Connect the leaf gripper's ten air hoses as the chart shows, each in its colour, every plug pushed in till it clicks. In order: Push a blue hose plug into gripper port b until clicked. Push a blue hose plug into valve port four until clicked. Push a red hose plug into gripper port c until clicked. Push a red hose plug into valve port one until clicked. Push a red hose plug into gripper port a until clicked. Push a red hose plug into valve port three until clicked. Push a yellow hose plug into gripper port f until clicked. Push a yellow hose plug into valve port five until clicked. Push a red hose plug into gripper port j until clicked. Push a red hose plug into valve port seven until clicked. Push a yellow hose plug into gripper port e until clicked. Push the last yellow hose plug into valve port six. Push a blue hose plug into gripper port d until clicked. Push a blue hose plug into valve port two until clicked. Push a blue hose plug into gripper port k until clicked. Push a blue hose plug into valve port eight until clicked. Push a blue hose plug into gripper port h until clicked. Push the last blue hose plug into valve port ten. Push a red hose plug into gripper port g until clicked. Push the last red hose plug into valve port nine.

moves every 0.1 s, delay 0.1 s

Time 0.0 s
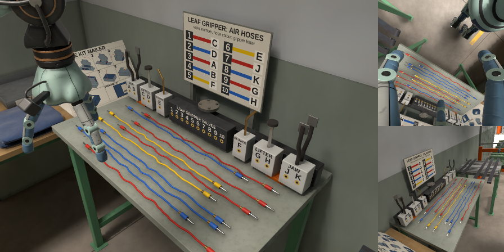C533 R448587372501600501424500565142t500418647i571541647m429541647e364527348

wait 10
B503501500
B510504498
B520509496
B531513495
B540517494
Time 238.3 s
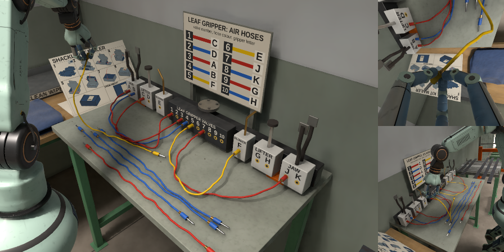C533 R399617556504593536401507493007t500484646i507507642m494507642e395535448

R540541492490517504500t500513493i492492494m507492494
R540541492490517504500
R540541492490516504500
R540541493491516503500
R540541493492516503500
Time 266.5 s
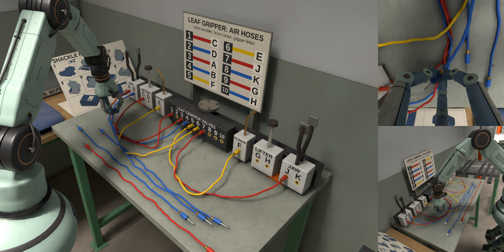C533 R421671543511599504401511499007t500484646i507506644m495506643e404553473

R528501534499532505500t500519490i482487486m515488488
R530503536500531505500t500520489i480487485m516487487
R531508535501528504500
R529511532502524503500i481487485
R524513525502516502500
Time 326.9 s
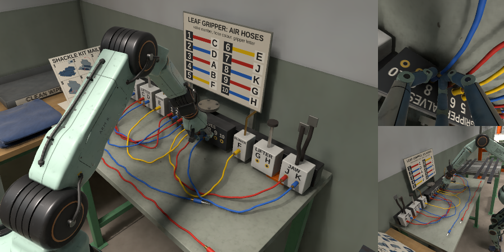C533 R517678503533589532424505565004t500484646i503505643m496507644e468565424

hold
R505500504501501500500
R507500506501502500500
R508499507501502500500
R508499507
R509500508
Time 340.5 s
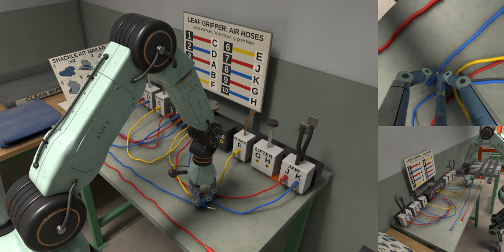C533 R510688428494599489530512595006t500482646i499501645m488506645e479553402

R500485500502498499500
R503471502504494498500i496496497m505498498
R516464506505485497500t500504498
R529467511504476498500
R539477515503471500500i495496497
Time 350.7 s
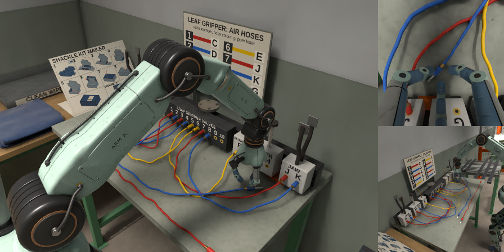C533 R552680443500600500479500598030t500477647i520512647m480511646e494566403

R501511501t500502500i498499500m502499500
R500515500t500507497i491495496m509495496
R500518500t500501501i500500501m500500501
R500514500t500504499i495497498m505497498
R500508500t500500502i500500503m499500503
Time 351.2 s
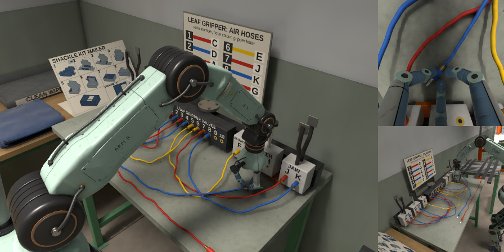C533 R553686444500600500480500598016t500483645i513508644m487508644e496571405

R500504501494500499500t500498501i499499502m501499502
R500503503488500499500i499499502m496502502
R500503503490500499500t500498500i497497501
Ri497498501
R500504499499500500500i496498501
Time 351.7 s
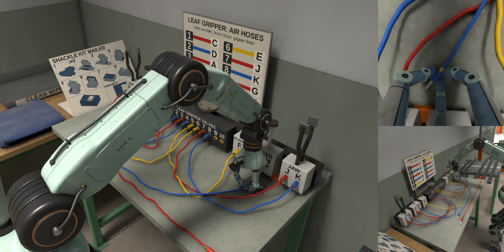C533 R553688445501599489480511597017t500480647i512506646m486507646e496575409

Rt500509497i493497496m508495496
R501504499t500516493i485491489m518490490
Rt500522489i478487482m525486484
Rt500520489i481487484m517489488
Rt500521489i482486485m514489490
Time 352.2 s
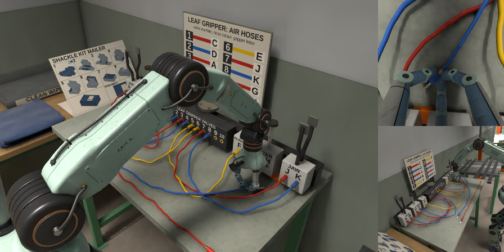C533 R553688444501599488480512597006t500483646i505505644m494505642e496575409

Ri482486486m517489488
hold
R500499500
R499488499501498499500i480487484
R498475499502495499500t500518491i483488486m514490489
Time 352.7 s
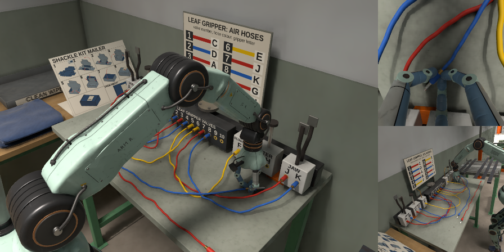C533 R553688444501599488480512597006t500483646i505505644m494506643e496575409

R498473498503486501500t500514494i487490491m510492493
R499479498503476504500
R502486500504471504500t500515493i486489490m511491492
R504492503504470504500t500517491i483488487m514490490
R507497507504472503500t500519489i481487484m516489487
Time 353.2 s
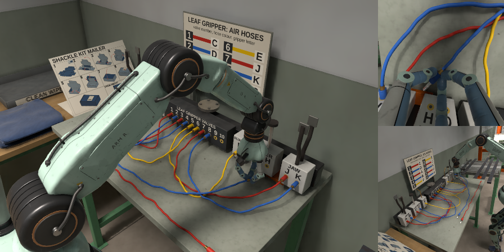C533 R553677444501600494450506586006t500483646i505505644m494506643e493567404

R509501509504476502500t500520488i480486483m517488486
R511503510503483501500t500518490i483488486m515490489
R511503510502490499500t500514493i487490490m511492492
R507502507
R502500502501499499500
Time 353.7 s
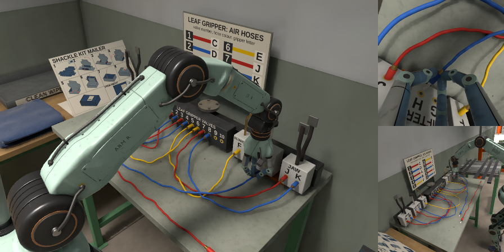C533 R557677449500600500421500561006t500484646i505506644m494506643e496571405

R500500500
hold
hold
R502500501498497502500
R504500502497495504500
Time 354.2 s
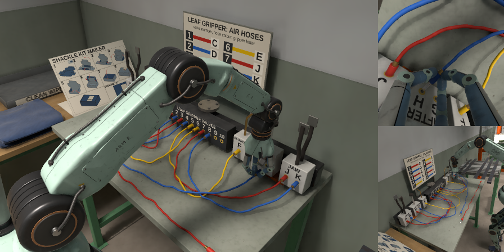C533 R558677449501600501420500561006t500483646i505506644m494506643e496571405

R504500503498496503500
R504500503
R504500503
R504500503
R504499504501500499500
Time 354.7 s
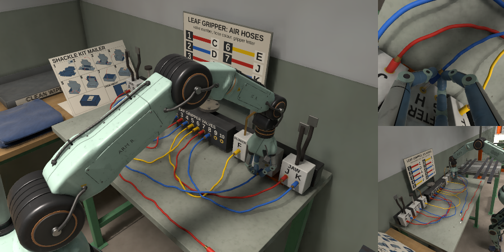C533 R560677451497600498417499556006t500483646i505506644m494506643e498576407

R504500504502500498500
R503500503504500496500
R503500503505500494500
R503499503508500491500t500515492i486489489
R503500504510500490500t500517491i483488487m514489490
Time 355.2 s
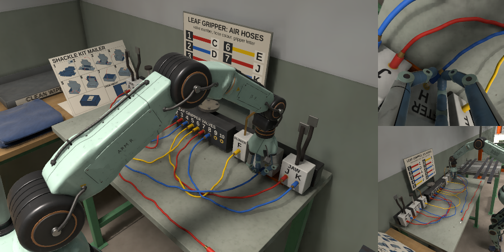C533 R562677452502600503417500556006t500483646i505506644m494506643e498574406

R503499503507500493500t500519490i481486485m516488488
Rt500520489i480485484m518487486
hold
Rt500520489
R501500501i480486484
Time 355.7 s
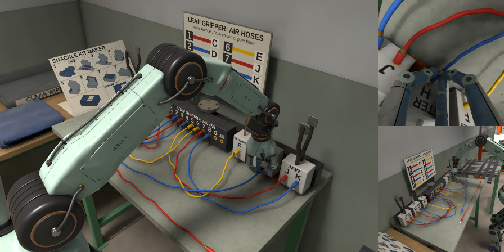C533 R563677453512599512418503557006t500484646i505506644m494506643e495569404

R500500500502500499500t500514493i488490490m511491492
R499500499503501497500t500503498i503499499m497499500
R499500499505501495500t500495500i514505502m488505503
R498501499507501494500t500493501i515506503m487505503
R498502498509502493500t500493501i516505503m489505503
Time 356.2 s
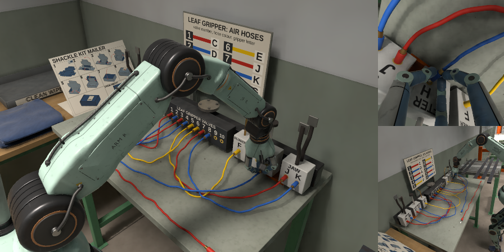C533 R563677454517597518418504558015t500481646i511508645m488508645e494566403

R498502498510503491500t500503501i501499502m502498501
R498502499510503491500t500505500i497498500m503498500
R498502499509502491500t500506500m504497500
R499502498t500506500i494497500m504498500
Rt500501500m504498500
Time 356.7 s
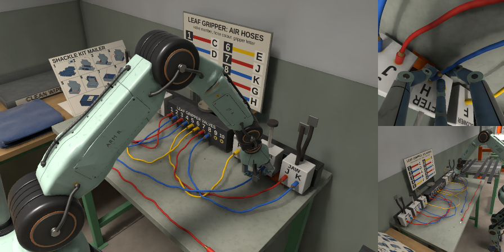C533 R562678453533589532422506562020t500482647i516509647m485508647e491561399

Ri495497500m501500500
Rt500499499i494497499
Ri494497499
Rt500508497i492495496m509494496
Rt500521490i480487485m523486485
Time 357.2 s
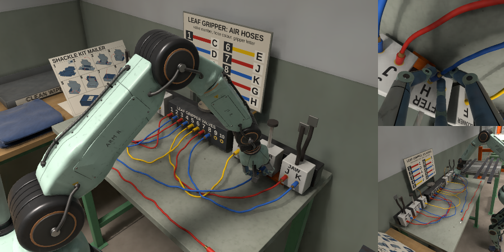C533 R562678453533589533422506562014t500482647i509506647m487508647e491560399

Rt500528484i470482473m532481474
Rt500528483i471482473m529481474
Rt500529482i471481472m528480474
Rt500531480i472481471m526479473
hold
R500498500
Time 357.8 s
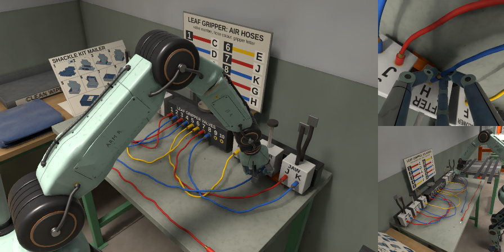C533 R562678453533589532422506562004t500485646i504505644m497508643e491560399

hold
R500498500
R500498500500500499500
hold
hold
R502497502501500500500
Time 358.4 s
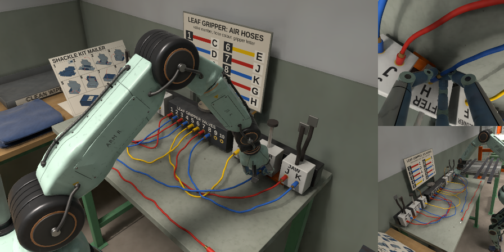C533 R562678453534588532422507563004t500485646i505504644m497508643e491560399

R504497504501501500500
R506497506501501500500
R508497508501501500500
R510497510501502500500i469481470
R511497511502502500500m524479475
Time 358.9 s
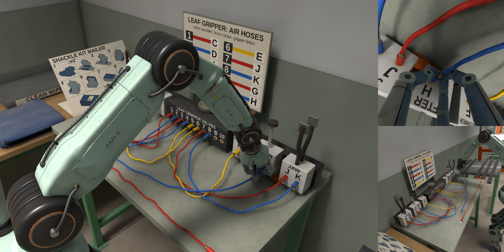C533 R563678453533589532424505564005t500485646i506505645m499508642e491561400

R513497513
R514498514501500499500
R513498513i465482469
R510496510501500498500
R505492506
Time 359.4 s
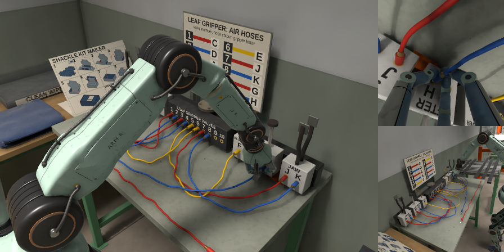C533 R566679456532589532426503567005t500488645i508499644m506508639e493564401

Ri469488472m513479481
R502490504i470487473m513481482
R501496501500499499500t500519488i478494483m506486489
R499501498500499500500t500502497i496505497m489496502
R497502497t500490501i511514503m474504508
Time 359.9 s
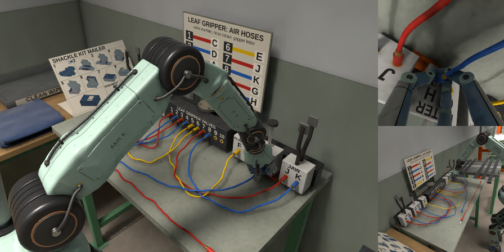C533 R566680457533588533426503567005t500489645i507496643m510508637e493564401

R496501497499499500500t500488502i516513505m473505509
R496499496499498499500i513511505m479506507
R496498496499498499500m484504504
R496498496499498499500m485503503
R495496496499498499500i500501500m487501502
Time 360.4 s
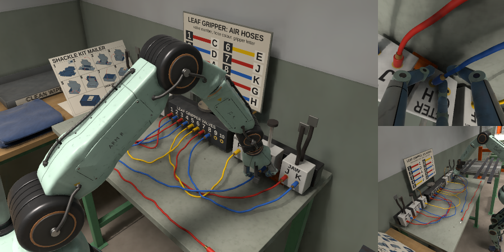C533 R565680455534588533424505565027t500477646i520511647m485513646e493563401

R495494496499498499500m490500502
R495495496499498500500m493499501
R497497497m500499500
R499497499500499500500m506499499
Rm507499499
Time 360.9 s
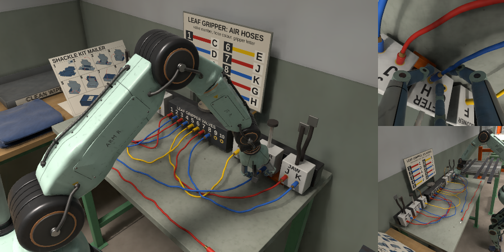C533 R562678453534588533422506563035t500477647i520511647m473513648e491560399

Rm506499499
hold
hold
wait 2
R500501500
hold
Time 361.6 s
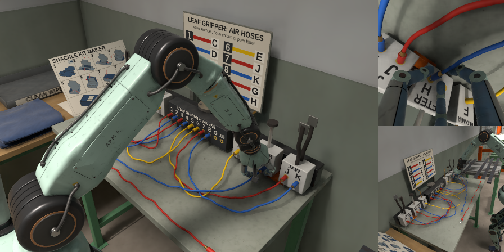C533 R562677453534588533422506562030t500477647i520511647m480512647e490560399

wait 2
Rt500505500i495497500m505497500
R500500500500501500500
Rt500505500i495497500
Rt500505500i495497500m505497500
Rt500505500i495497500m505497500
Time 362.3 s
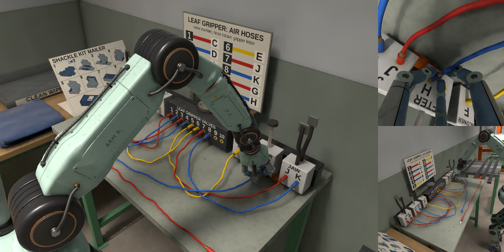C533 R562678453534588533422506563020t500482647i515509647m484509647e491560399

Rt500503500i495497500m505497500
Rt500500499i494496499m500500499
Rt500509496i490494494m510494494
R500500500t500521490i476486483m524486484
Rt500531481i467480469m534480471
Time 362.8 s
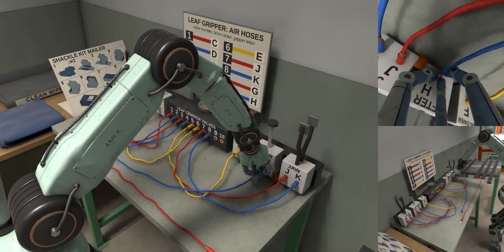C533 R562678453534588533422506563013t500483647i510507647m488508646e490560399

Rt500532478i467479467m532479469
Ri472479470m528479472
Rt500532479
R501500502m527479473
R502500503
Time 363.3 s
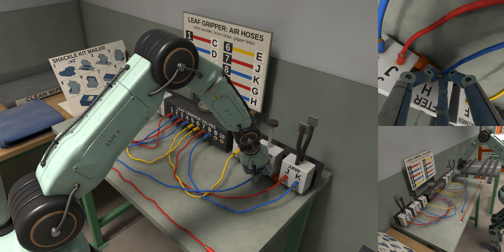C533 R562678453534588533423506563004t500485647i503506644m496507643e491560399

R504500505500500500500
R505500506501501501500
R506499507
R507499508501501500500
hold
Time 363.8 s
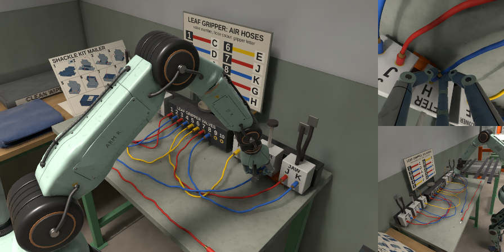C533 R563678453533589533424505564004t500485647i504506644m497507643e491561399

R506500506
hold
Ri472480471
R502500503
hold
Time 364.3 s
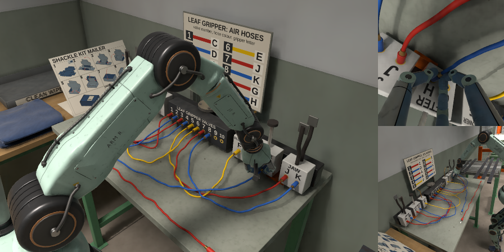C533 R564678455533588533424505565004t500485647i504506644m497507643e492562400

R504500505500500500500
R506500506500501500500
R507500507501501500500
R507500508
R508499508
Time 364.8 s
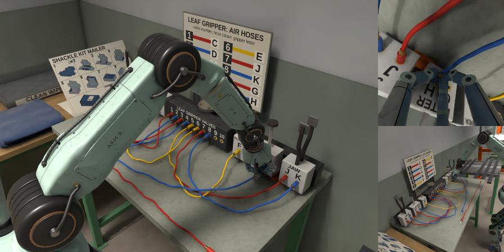C533 R565678455533589532425504566004t500485647i504506644m497508643e492562400

R509500509
hold
hold
R503500503m525479474
R499500499
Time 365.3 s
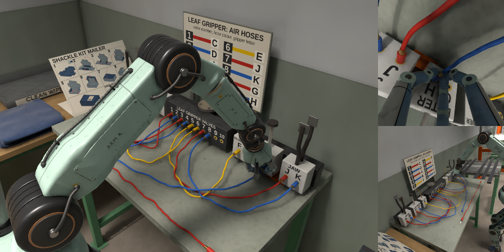C533 R565678455533589532425503566005t500485647i506506644m499508642e492563401

R498500499
Rt500531479m526481474
Rt500523486i480485482m518486484
R500500501t500506495i498496496m500496498
R500500500t500494500i513504502m486505504
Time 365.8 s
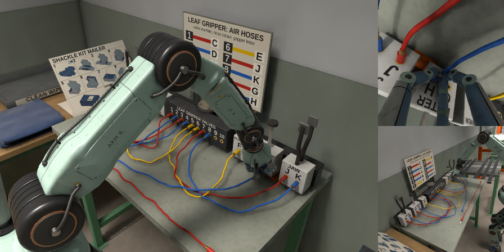C533 R565678455534588533425504566005t500485647i505506644m497508643e492562400

R499500499500500500500t500493500i515505503m484506504
R498499498t500493500i516505503m483505504
R497499497i508503502m490501502
R497499497t500499500i502501500m495499501
R497498497m497499500
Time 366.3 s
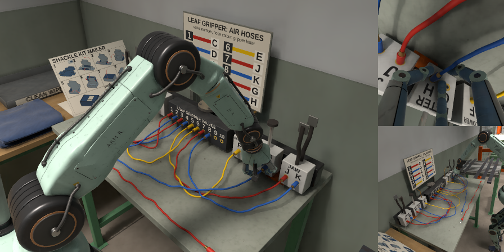C533 R564678454534588533425504566031t500476646i521511647m481512646e491561400

Rm500499500
R499499499m501500500
hold
hold
R495487496500500499500
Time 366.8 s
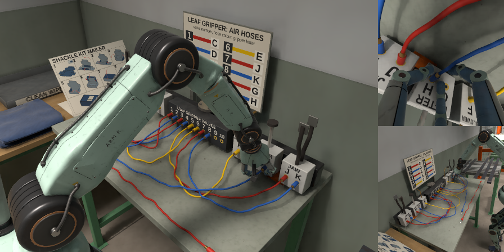C533 R563677454534588533425504566031t500477646i520511646m480511647e491560399

R487473494500499499500
R470470498499495501500
R455475504498490503500
R448482511497487504500
R444488515495485504500
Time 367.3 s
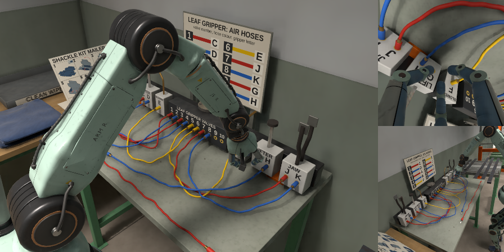C533 R548665453529589535419504559030t500477646i520511646m480511647e481550395

R443493516494483505500
R444495516494482505500
R443496518494480505500
R443496518493480505500
R443496518493479504500
